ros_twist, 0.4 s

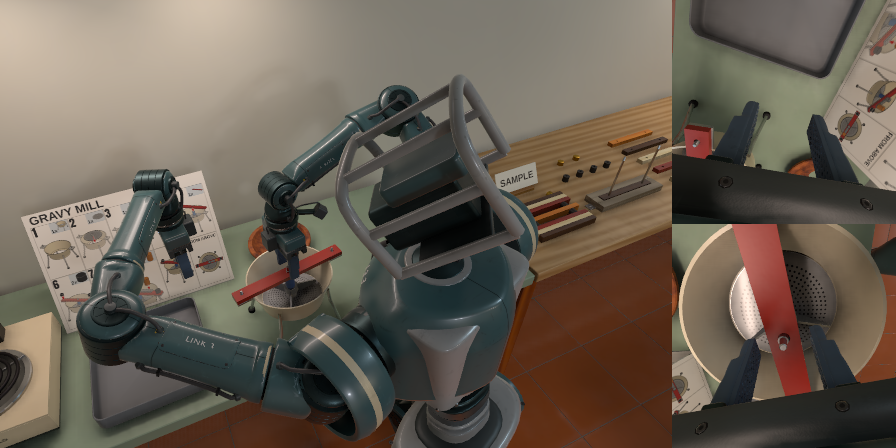R 379 33 182, 0 1 -100, -98 21 0, 47. L 519 204 221, 0 0 -100, 97 -25 0, 47. Base. Camera -227 455 925, 55 -52 -65, -71 -70 -4

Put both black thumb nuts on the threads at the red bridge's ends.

right_twist: {linear: {x: 0.004, y: -0.069, z: 0.083}, angular: {x: 0.01, y: 0.00, z: 0.62}}
right_gripper: {position: 0.047}
left_twist: {linear: {x: 0.000, y: 0.000, z: 0.000}, angular: {x: 0.00, y: 0.00, z: 0.00}}
left_gripper: {position: 0.047}
cmd_vel: {linear: {x: 0.000, y: 0.000}, angular: {z: 0.000}}
